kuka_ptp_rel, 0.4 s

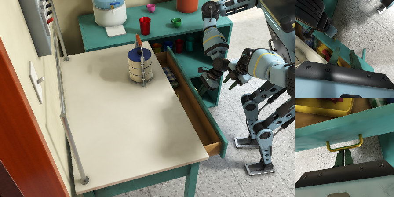R joints 106 5 -120 97 -143 64 -77, 481 33 29, 51 11 -85, 21 -98 0, 4. L joints 138 54 -123 142 67 -54 -55, 380 163 206, 26 -27 -93, -47 80 -37, 32. Torso joints 388. Base. Camera 821 1205 1145, -3 -72 -69, -100 8 -3

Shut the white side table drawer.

R: PTP_REL {A1 -0.51, A2 -1.73, A3 0.35, A4 -7.80, A5 -0.55, A6 -4.21, A7 -2.94}
R: GRIP(7.3)
